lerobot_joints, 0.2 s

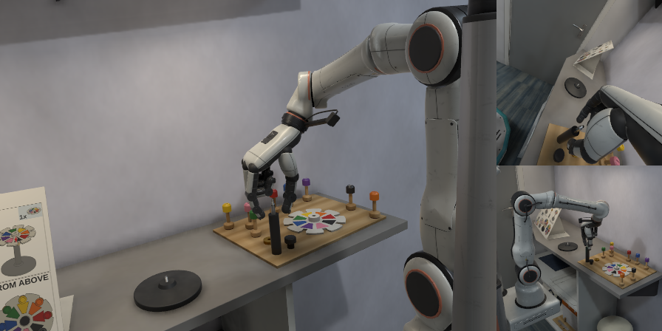R joints 13 -4 110 11 91 -125, 480 36 122, -1 -1 -100, 26 96 -1, 24, tips 21 35 177, 21 98 178, 9 62 105, -14 57 94, -30 56 85. Torso joints 375. Base. Camera -257 548 469, 82 -51 -26, -55 -83 -10
{"j1.pos": 13.4, "j2.pos": -4.2, "j3.pos": 110.3, "j4.pos": 10.7, "j5.pos": 91.0, "j6.pos": -125.1, "grip.pos": 17, "thumb_x.pos": 21.3, "thumb_y.pos": 34.7, "thumb_z.pos": 177.0, "index_x.pos": 21.3, "index_y.pos": 97.9, "index_z.pos": 177.7, "middle_x.pos": 8.8, "middle_y.pos": 61.6, "middle_z.pos": 105.4, "ring_x.pos": -14.3, "ring_y.pos": 56.8, "ring_z.pos": 94.0, "little_x.pos": -30.0, "little_y.pos": 55.9, "little_z.pos": 84.5, "t1.pos": 374.8, "forward.pos": 0.0, "left.pos": 0.0, "turn_left.pos": 0.0}

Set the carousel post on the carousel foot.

{"j1.pos": 13.6, "j2.pos": -3.8, "j3.pos": 112.7, "j4.pos": 12.6, "j5.pos": 88.0, "j6.pos": -126.0, "grip.pos": 17, "thumb_x.pos": 21.0, "thumb_y.pos": 34.0, "thumb_z.pos": 176.4, "index_x.pos": 20.9, "index_y.pos": 98.3, "index_z.pos": 177.7, "middle_x.pos": 8.7, "middle_y.pos": 61.5, "middle_z.pos": 105.4, "ring_x.pos": -14.4, "ring_y.pos": 57.6, "ring_z.pos": 93.6, "little_x.pos": -30.2, "little_y.pos": 56.0, "little_z.pos": 84.8, "t1.pos": 374.9, "forward.pos": 0.0, "left.pos": 0.2, "turn_left.pos": 0.0}
